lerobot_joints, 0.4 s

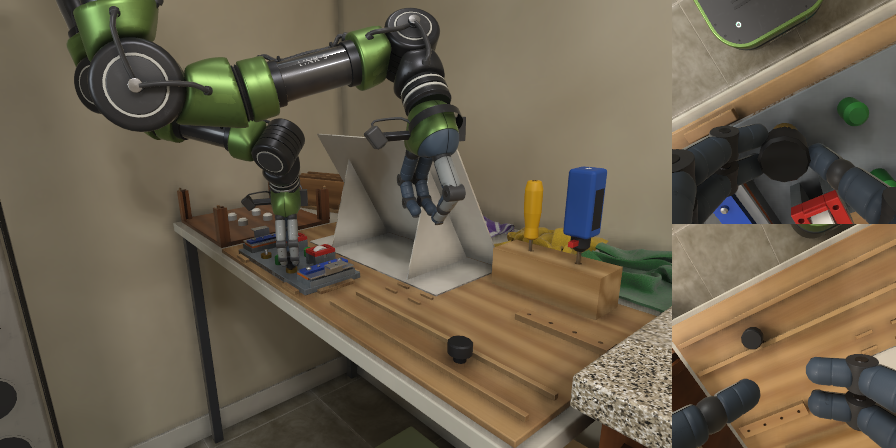R joints 20 0 102 -41 -100 -98, 415 -419 197, 0 0 -100, 35 94 0, 28, tips 0 -23 130, 12 22 131, -12 22 131. L joints -52 12 65 -37 -91 -67, 387 -64 57, -1 0 -100, 54 84 -1, 26, tips 0 23 145, 12 -19 146, -12 -19 146. Torso joints 837. Base. Camera -18 -831 366, 54 79 -28, 82 -57 -5
{"right_j1.pos": 19.9, "right_j2.pos": 0.0, "right_j3.pos": 102.4, "right_j4.pos": -40.9, "right_j5.pos": -99.6, "right_j6.pos": -97.8, "right_grip.pos": 22, "right_thumb_x.pos": 0.0, "right_thumb_y.pos": -23.2, "right_thumb_z.pos": 129.6, "right_index_x.pos": 11.5, "right_index_y.pos": 21.6, "right_index_z.pos": 130.7, "right_middle_x.pos": -11.5, "right_middle_y.pos": 21.6, "right_middle_z.pos": 130.7, "left_j1.pos": -51.8, "left_j2.pos": 11.7, "left_j3.pos": 64.6, "left_j4.pos": -37.0, "left_j5.pos": -91.2, "left_j6.pos": -66.8, "left_grip.pos": 20, "left_thumb_x.pos": 0.0, "left_thumb_y.pos": 23.5, "left_thumb_z.pos": 144.8, "left_index_x.pos": 11.5, "left_index_y.pos": -19.2, "left_index_z.pos": 146.2, "left_middle_x.pos": -11.5, "left_middle_y.pos": -19.1, "left_middle_z.pos": 146.1, "t1.pos": 837.2, "forward.pos": 0.0, "left.pos": 0.0, "turn_left.pos": 0.0}

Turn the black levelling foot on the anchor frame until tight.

{"right_j1.pos": 19.9, "right_j2.pos": 0.1, "right_j3.pos": 102.4, "right_j4.pos": -40.9, "right_j5.pos": -99.6, "right_j6.pos": -97.8, "right_grip.pos": 22, "right_thumb_x.pos": 0.0, "right_thumb_y.pos": -22.7, "right_thumb_z.pos": 129.5, "right_index_x.pos": 11.5, "right_index_y.pos": 21.6, "right_index_z.pos": 130.6, "right_middle_x.pos": -11.5, "right_middle_y.pos": 21.7, "right_middle_z.pos": 130.7, "left_j1.pos": -50.2, "left_j2.pos": 0.6, "left_j3.pos": 78.4, "left_j4.pos": -36.0, "left_j5.pos": -56.7, "left_j6.pos": -115.7, "left_grip.pos": 8, "left_thumb_x.pos": 0.0, "left_thumb_y.pos": 13.4, "left_thumb_z.pos": 141.8, "left_index_x.pos": 11.5, "left_index_y.pos": -11.7, "left_index_z.pos": 143.9, "left_middle_x.pos": -11.5, "left_middle_y.pos": -10.7, "left_middle_z.pos": 143.3, "t1.pos": 837.2, "forward.pos": 0.0, "left.pos": -0.1, "turn_left.pos": 0.0}
